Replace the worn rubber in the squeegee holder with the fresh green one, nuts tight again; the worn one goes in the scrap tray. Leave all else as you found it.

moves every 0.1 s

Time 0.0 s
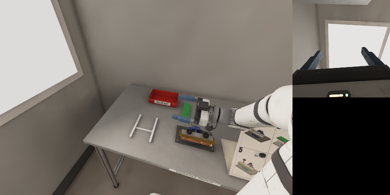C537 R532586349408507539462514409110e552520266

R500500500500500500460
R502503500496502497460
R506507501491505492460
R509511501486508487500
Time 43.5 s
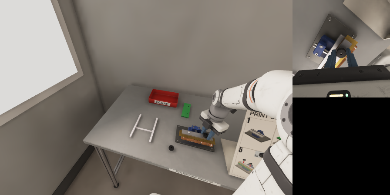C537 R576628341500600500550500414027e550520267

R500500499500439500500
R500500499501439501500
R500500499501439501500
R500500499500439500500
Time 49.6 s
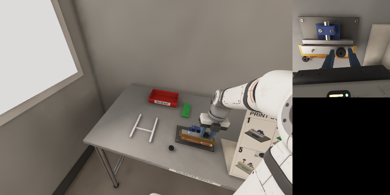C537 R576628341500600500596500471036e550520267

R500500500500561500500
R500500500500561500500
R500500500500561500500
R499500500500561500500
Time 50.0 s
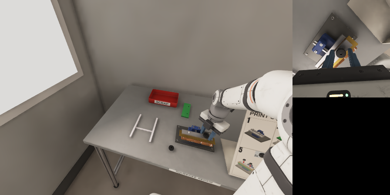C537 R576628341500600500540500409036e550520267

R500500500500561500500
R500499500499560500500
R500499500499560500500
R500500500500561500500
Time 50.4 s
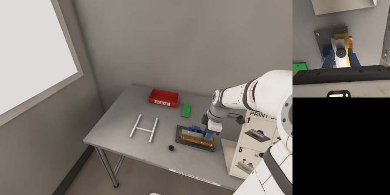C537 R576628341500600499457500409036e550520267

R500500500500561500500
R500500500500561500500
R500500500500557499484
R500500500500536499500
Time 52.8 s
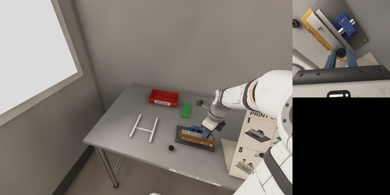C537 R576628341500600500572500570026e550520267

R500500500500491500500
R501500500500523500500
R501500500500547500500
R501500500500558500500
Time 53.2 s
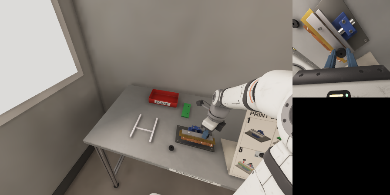C537 R576628341500600500584500554031e550520267

R500500499500561500500
R499500500500561500500
R500499500500561500500
R500499500500561500500
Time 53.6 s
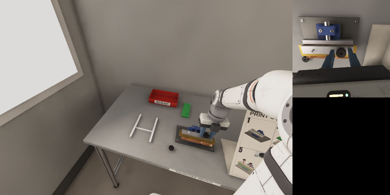C537 R576628341500600500596500471036e550520267

R500500500499561500500
R500500500499561500500
R500500500500561500500
R500500500500561500500
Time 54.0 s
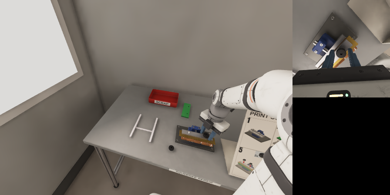C537 R576628341500600500540500409036e550520267

R500500500500561500500
R500500500500561500500
R500500500500560500500
R500499499499560500500
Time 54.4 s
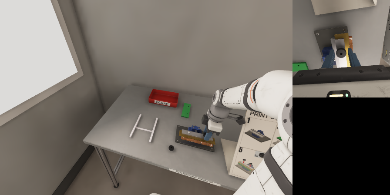C537 R576628341500600500457500410036e550520267

R500500500499561500500
R500500500500561499500
R500500500500557499484
R500500500500536500500
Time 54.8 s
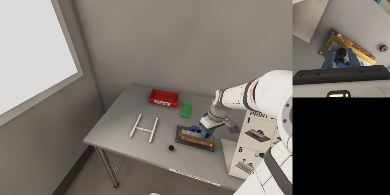C537 R576628341500600500404500472036e550520267

R500500500500509500500
R500500500500477500500
R500500500500454500500
R500500500500442500500
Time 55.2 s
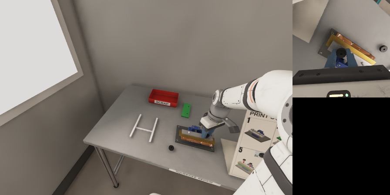C537 R576628341500600500411500454027e550520267

R500500500500439500500
R500500500500439501500
R500500500501439501500
R500500500501439501500
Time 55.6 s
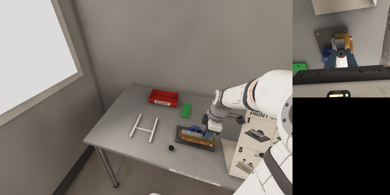C537 R576628341500600500478500403027e550520267

R500500500500439500500
R500500500500439500500
R500500500501439500500
R500500499501439500500
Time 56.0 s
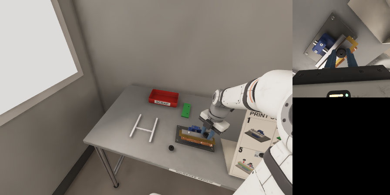C537 R576628341500600500559500420027e550520267

R500500499500439501500
R500500499500439501500
R500500499500439500500
R500500499500439500500
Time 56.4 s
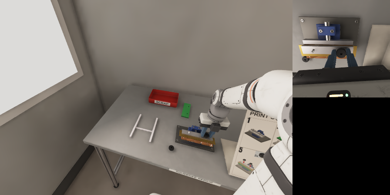C537 R576628341500600500600500493027e550520267

R500500499500439501500
R500500499500439501500
R501500499500443500500
R501500499500463500500
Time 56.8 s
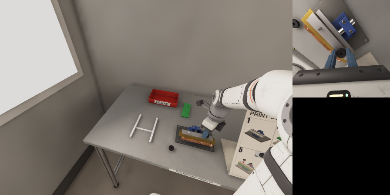C537 R576628341500600500572500570027e550520267

R501500499500485500500
hold
hold
R500500500500500500500
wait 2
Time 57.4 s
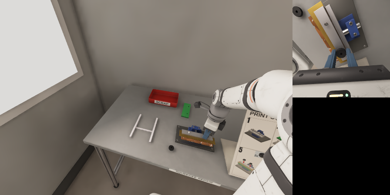C537 R576628341500600500561500579027e550520267

hold
R501500500500502500510
R501500499500507500500
R501500499500526500500
R501500500500546500500
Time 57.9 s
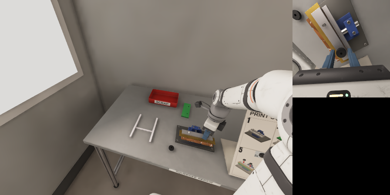C537 R576628340500600500572500569037e550520267

R500499500500558500500
R500499500500561500500
R500500500499561500500
R500500500499561500500
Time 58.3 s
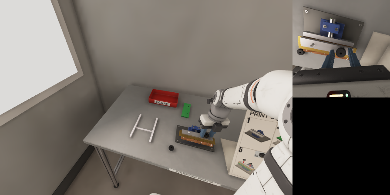C537 R576628341500600500600500492037e550520267

R500500500499561500500
R500500500500561499500
R500500500500561499500
R499500500500561500500
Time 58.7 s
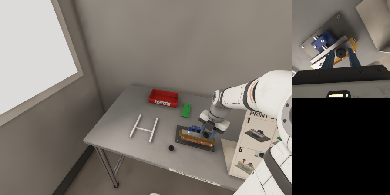C537 R576628341501600500559500419037e550520267

R499499500500561500500
R500500500500561500500
R500500500500560500500
R500500500500560500500
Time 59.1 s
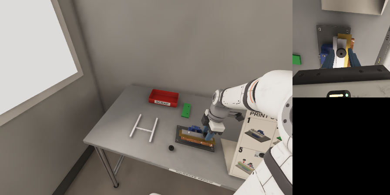C537 R576628341500600500477500403037e550520267

R500500500500561500500
R500500500499561500500
R500500500499561500500
R500499500500557500484
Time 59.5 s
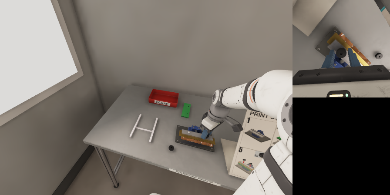C537 R576628341500600499411500454037e550520267

R500500500500536500500
R500500499500509500500
R500500500500477500500
R500499500501454500500
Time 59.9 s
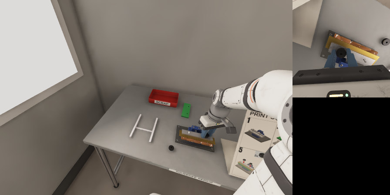C537 R576628340500600500404500471027e550520267

R500499500501442500500
R500499500500439500500
R500499500500439500500
R500498500501439500500
